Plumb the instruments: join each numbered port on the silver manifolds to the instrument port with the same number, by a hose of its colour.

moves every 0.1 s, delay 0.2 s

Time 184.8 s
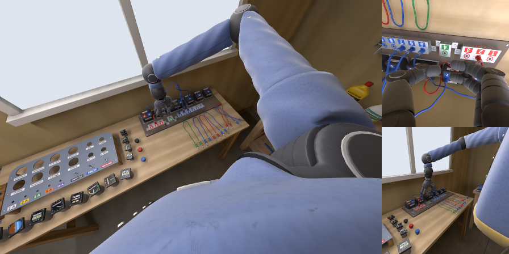C557 R460676401500597526415513450017t500480658i515519660m485519660e555546400 E476557

R543512458484486493500e526508497
R543512459485485491500e518505498
R543512460485485491500e514507498
R543513459485486490500e507508499
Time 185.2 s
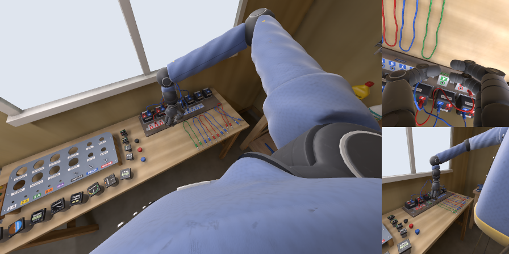C557 R478681383504600505428506431017t500480658i515519660m485519660e568549399 E476557

R543513459486486489500
R543513459487486489500e491507501
R541515460488487489500e482499502
R533527467490489490500e477510502
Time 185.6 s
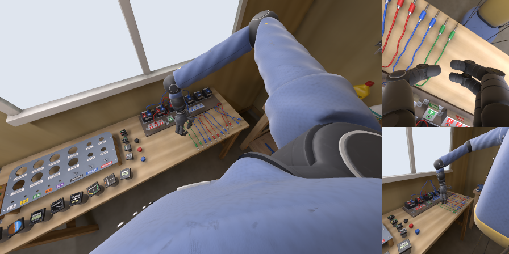C557 R497686366519597487445500417017t500480658i515519660m485519660e572550399 E476557

R524538475493492492500e478524501
R513537486496496495500
R505527495
R501514499
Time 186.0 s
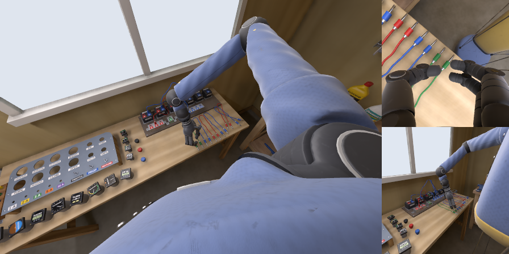C557 R512698353534592478458494409017t500480658i515519660m485519660e564556400 E476557

R500504498
hold
hold
hold
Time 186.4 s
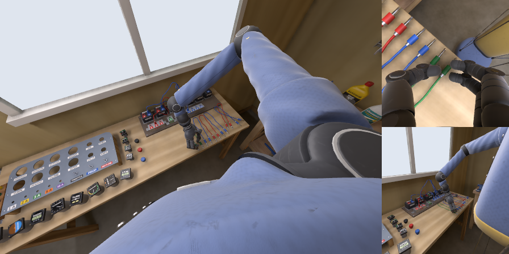C557 R513706352536591477459494409017t500480658i515519660m485519660e561561399 E476557

R499501500501500501500
R499503500502500502500
R500504499503501503500
R499504499503501503500
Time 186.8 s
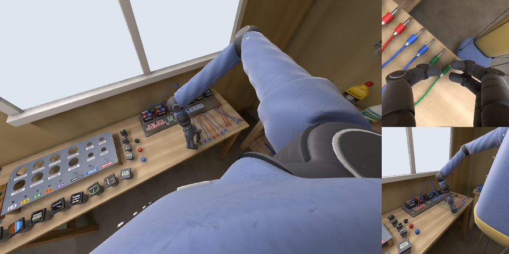C557 R513706352535591478459494409017t500480658i515519660m485519660e562561399 E476557

R499505498
R499505498
R500505499
R500504499
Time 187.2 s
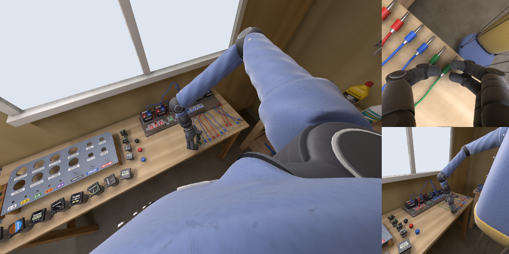C557 R512708352532593481458495409017t500480658i515519660m485519660e564563399 E476557

R500503499
R500503499
R500504499
R499504498
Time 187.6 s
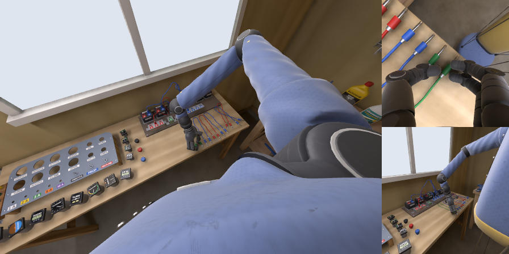C557 R513710352532593481458495409017t500480658i515519660m485519660e564564399 E476557

R499498499
hold
hold
hold
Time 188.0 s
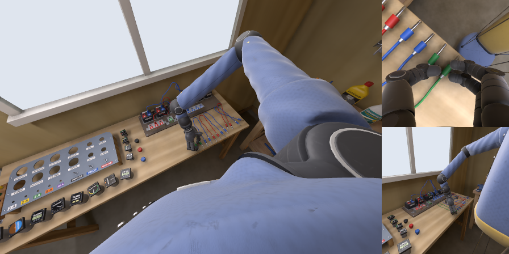C557 R513711352532593481459495409016t500480658i515519660m485518659e564565399 E476557

hold
hold
Rt500505500i500495500m500495500
hold
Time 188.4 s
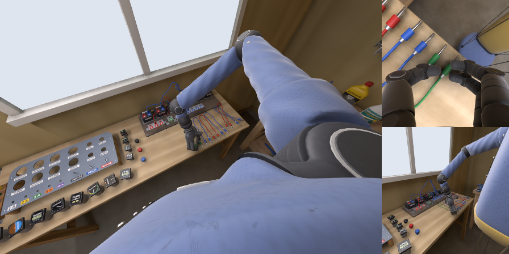C557 R513711352532593481458495409016t500480658i515519660m485518660e564565399 E476557

R500499499i500495500m500495500
Rt500504500i500494499m500495500
Rt500499500i500494500m500501500
Ri500495500m500501500
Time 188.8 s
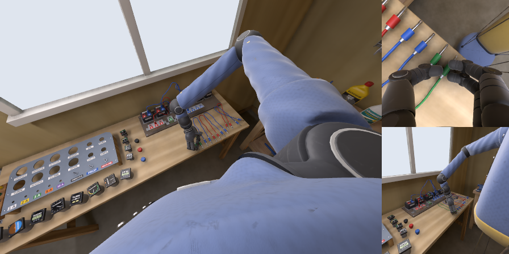C557 R513711352532593481458495409008t500484659i515514660m485514660e564565399 E476557

R500500499i500495500
Ri500495500
Ri500495500
Rt500503499i500499499m500499500
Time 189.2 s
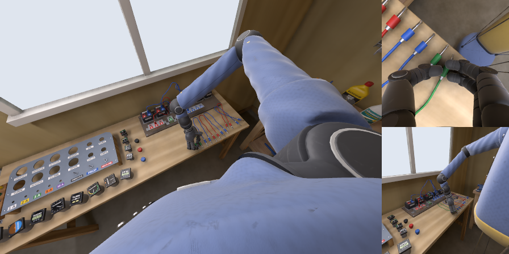C557 R513711352532593481458495409005t500483659i515508660m485514660e564565399 E476557

R500500498t500507497i500498498m500496498
Rt500510495i500496496m500493497
Rt500509495i500495497m500492497
hold
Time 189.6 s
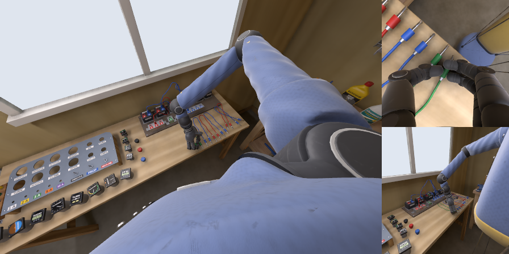C557 R513711352532593481458495409002t500485658i515504659m485514659e564565399 E476557

R500500499
Rt500508496i500498500
hold
hold
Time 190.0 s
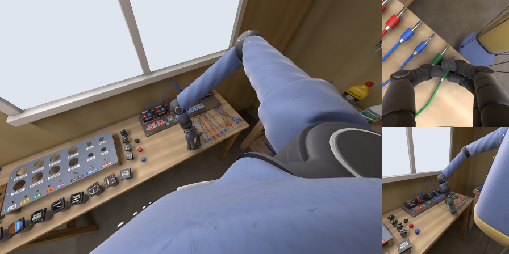C557 R513711352532593481458495409000t500487657i515501656m485514659e564565399 E476557

hold
R499500499
hold
Ri500498499m500491496
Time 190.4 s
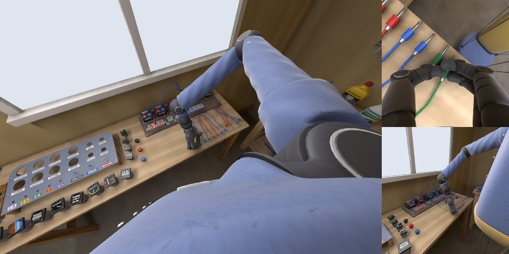C557 R513711352532593481458495409000t500487658i515500657m485514660e564565399 E476557

hold
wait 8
R500500499
hold
hold
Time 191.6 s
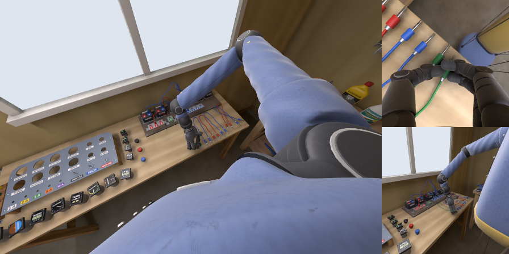C557 R513711352532593481458495409000t500487658i515500657m485514660e564565399 E476557

hold
hold
hold
hold
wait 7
